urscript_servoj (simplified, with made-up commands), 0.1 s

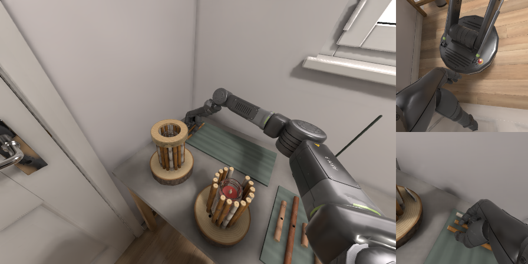R joints 89 45 -78 65 109 -60 -17, 636 -242 829, -18 27 -95, 83 56 0, 6, tips 15 32 124, 16 62 126, 6 44 74, -10 40 66, -22 39 60. L joints 12 62 -43 138 51 -85 -54, 220 262 639, 16 45 -88, 38 79 48, 96, tips 15 12 123, 21 -106 124, 4 -106 125, -13 -107 122, -28 -104 102. Torso joints 180. Base. Head -24 32. Camera 159 -37 1270, 67 -35 -65, -40 -91 7
right: servoj([1.5454, 0.7897, -1.3548, 1.1279, 1.9105, -1.0453, -0.2965])
right: rq_move(239)
right: set_thumb([0.015, 0.032, 0.124])
right: set_index([0.016, 0.062, 0.126])
right: set_middle([0.006, 0.044, 0.074])
right: set_ring([-0.010, 0.040, 0.066])
right: set_little([-0.022, 0.039, 0.060])
left: servoj([0.2053, 1.0773, -0.7422, 2.4023, 0.8828, -1.4886, -0.9463])
left: rq_move(0)
left: set_thumb([0.015, 0.012, 0.123])
left: set_index([0.021, -0.106, 0.124])
left: set_middle([0.004, -0.106, 0.125])
left: set_ring([-0.013, -0.107, 0.122])
left: set_little([-0.028, -0.104, 0.102])
set_torso([0.180])
set_base([0.000, 0.000, 0.0000])
set_head([-0.4231, 0.5577])

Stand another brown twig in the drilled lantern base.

right: servoj([1.5414, 0.7902, -1.3550, 1.1326, 1.9088, -1.0403, -0.2947])
right: rq_move(240)
right: set_thumb([0.015, 0.032, 0.125])
set_base([0.000, 0.000, -0.0001])
